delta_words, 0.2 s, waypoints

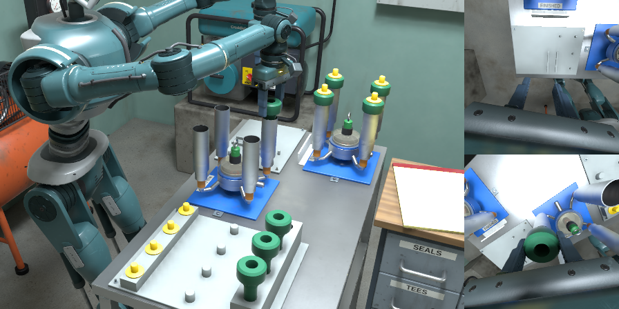R 111 550 1213, 0 100 0, -67 0 -74, 54. L 103 511 1486, 1 100 -1, -56 -1 -83, 42. Base. Camera 783, 1 49 87, 100 -2 0

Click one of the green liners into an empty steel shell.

R down 16 near 1 close 9 L right 0
